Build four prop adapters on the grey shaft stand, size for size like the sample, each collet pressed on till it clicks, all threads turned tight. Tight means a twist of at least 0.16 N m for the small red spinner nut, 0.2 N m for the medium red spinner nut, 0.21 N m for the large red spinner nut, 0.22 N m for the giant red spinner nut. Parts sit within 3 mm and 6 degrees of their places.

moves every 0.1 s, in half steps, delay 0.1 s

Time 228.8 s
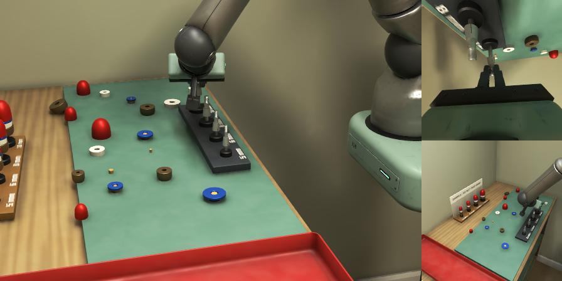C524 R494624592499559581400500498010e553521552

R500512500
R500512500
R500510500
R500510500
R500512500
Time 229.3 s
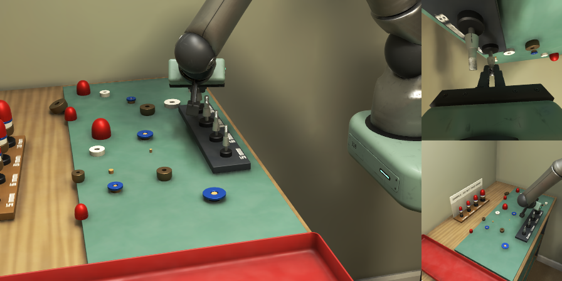C524 R495627592499559581400500498010e551522551

R500512500
R500516500
R500518500
hold
hold
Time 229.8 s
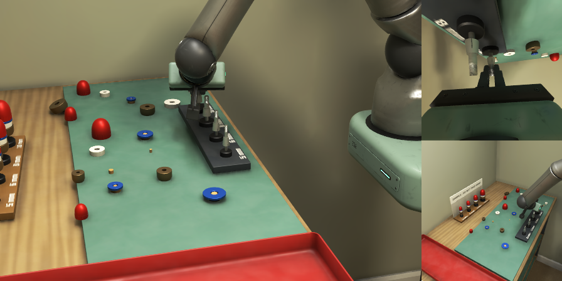C524 R495628592498557582400500498010e550523550

hold
R500506500
R500500500
R500498500
hold
hold
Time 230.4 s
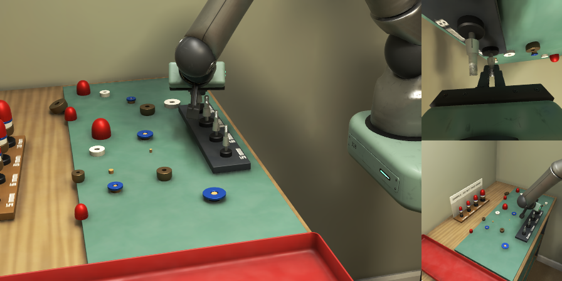C524 R495628592499559581400500498010e551523551

R500500500500500500518
hold
R500502500
hold
hold
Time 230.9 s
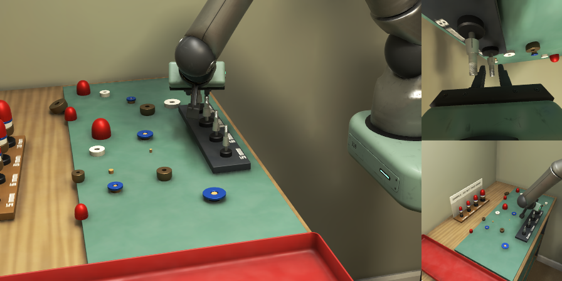C524 R495628592499559581400500498028e551523551

hold
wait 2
R500470500
R496444492498496500508
R473456460486474498500
R447482425474448496500
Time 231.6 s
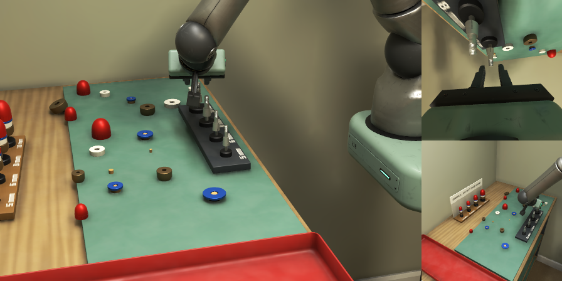C524 R492620588492563577401500489036e558518554

R436498411468438493500
R434508407468434487500
R432514405470434483500
R432516403470434481500
R432518405472434477500
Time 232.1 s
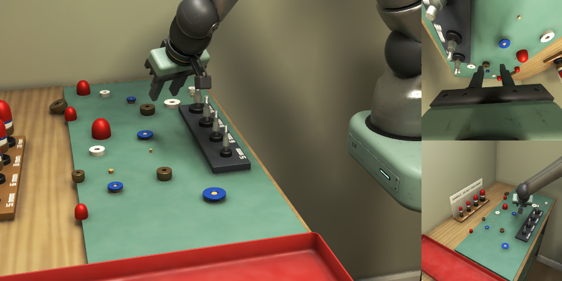C524 R474622562465584541426501433036e561515559

R432520405476434474500
R432524405479434472500e427540541
R432526405483434468500
R434526407487434466500
R436528407491436466500
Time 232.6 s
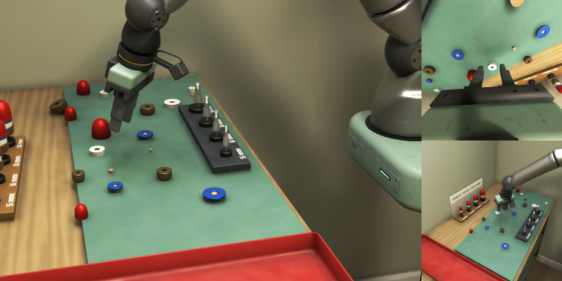C524 R455628536478597506480501402036e540528568

R438530413495440468500
R445534421499446472500
R461534445502460482500
R477532466502476490500
R492518486500490496500
